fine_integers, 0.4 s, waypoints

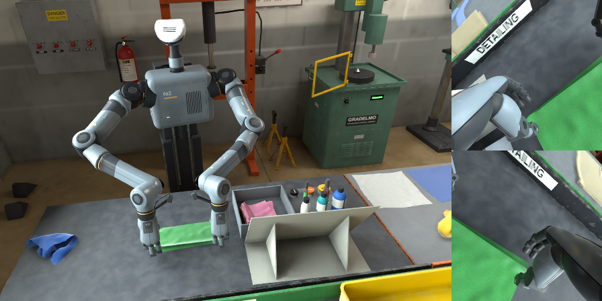R 572 -227 868, -42 8 -91, 89 -16 -42, 43, tips 17 17 124, 26 76 124, 6 76 124, -13 40 67. L 608 0 866, -42 8 -90, -89 16 43, 42, tips 17 -18 124, 26 -76 125, 6 -76 124, -13 -40 66. Base. Camera 1518 -219 1782, -83 24 -50, 30 95 -4
57157,-22687,86767,-21330,-17784,3956,4276,1712,1699,12383,2622,7620,12433,560,7631,12442,-1311,4030,6677,60794,-22,86593,18066,-21628,-4955,4207,1677,-1756,12391,2620,-7612,12455,560,-7613,12436,-1312,-4032,6630,0,0,0

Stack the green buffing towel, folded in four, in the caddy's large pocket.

56912,-22334,89644,-21710,-19066,3005,4254,1718,1635,12353,2603,7637,12474,560,7702,12483,-1326,4057,6649,61036,-255,89392,18226,-22694,-3779,4265,1684,-1708,12393,2623,-7607,12470,560,-7682,12425,-1324,-4059,6630,0,0,1
